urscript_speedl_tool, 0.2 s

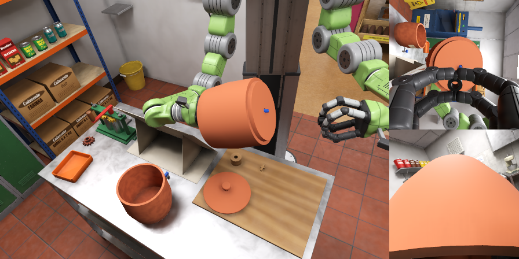R 41 483 546, 94 -17 -28, -20 40 -90, 32, tips 20 -22 146, 18 26 146, -18 26 145, -18 -23 145. L 253 487 473, -99 7 14, -7 -100 -2, 0, tips 19 9 130, 18 -6 131, -18 -7 130, -18 9 130. Base. Camera 936, -10 70 70, 99 14 0

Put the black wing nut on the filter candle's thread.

speedl(in_tool([0.000, 0.003, -0.003, 0.00, -0.02, -1.91]), a=5) # right
rq_move(221) # right
set_thumb([0.000, 0.000, 0.000]) # right
set_index([0.000, 0.000, 0.000]) # right
set_middle([0.000, 0.000, 0.000]) # right
set_ring([0.000, 0.000, 0.000]) # right
speedl(in_tool([-0.061, 0.091, 0.139, 0.20, -0.48, 0.13]), a=5) # left
rq_move(255) # left
set_thumb([0.000, 0.000, 0.000]) # left
set_index([0.000, 0.000, 0.000]) # left
set_middle([0.000, 0.000, 0.000]) # left
set_ring([0.000, 0.000, 0.000]) # left
set_base([0.000, 0.000, 0.00])
